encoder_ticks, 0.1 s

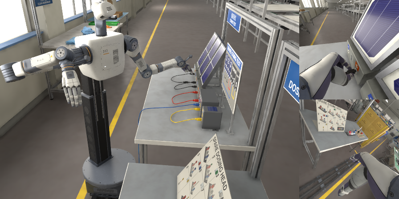R joints 107 104 -83 139 73 -89 57, 361 -423 326, 0 0 -100, 91 -42 0, 96, tips 15 -12 123, 21 106 124, 4 106 125, -13 107 122, -28 104 102. L joints -8 33 64 75 -2 -56 83, 215 873 57, 49 37 -79, 61 -79 0, 1, tips 15 -36 123, 15 -61 126, 7 -45 63, -10 -43 56, -22 -42 51. Torso joints 780. Base. Camera 1332 -988 863, -59 67 -45, 75 66 0
3267,3228,1101,3627,2883,1034,2699,96,15,-12,123,21,106,124,4,106,125,-13,107,122,-28,104,102,1953,2425,2781,2900,2022,1413,2991,1,15,-36,123,15,-61,126,7,-45,63,-10,-43,56,-22,-42,51,780,0,0,2048

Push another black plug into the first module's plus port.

3264,3218,1098,3624,2878,1034,2705,96,15,-12,123,21,106,124,4,106,125,-13,107,122,-28,104,102,1970,2439,2754,2873,2014,1424,3009,0,20,-64,110,22,-29,110,7,-45,63,-10,-43,56,-22,-42,51,781,0,0,2048
